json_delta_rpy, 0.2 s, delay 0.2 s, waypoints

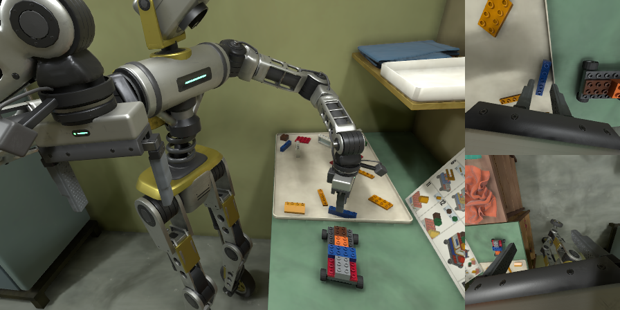R 289 -340 400, 0 0 -100, -81 -59 0, 110. L 440 192 49, 0 0 -100, 10 -100 0, 32. Base. Camera 587 -455 609, -56 66 -51, 80 60 -10

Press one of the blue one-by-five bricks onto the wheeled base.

{"right": {"position": {"x": 0.0, "y": -0.2, "z": -0.1}, "rotation": {"roll": 0.0, "pitch": 0.0, "yaw": 0.5}}, "left": {"position": {"x": -0.4, "y": 1.2, "z": 0.8}, "rotation": {"roll": 0.1, "pitch": 0.0, "yaw": -0.2}, "grip": 0.30}, "base": {"forward": -0.3, "left": 0.0, "turn_left": 0.0}}
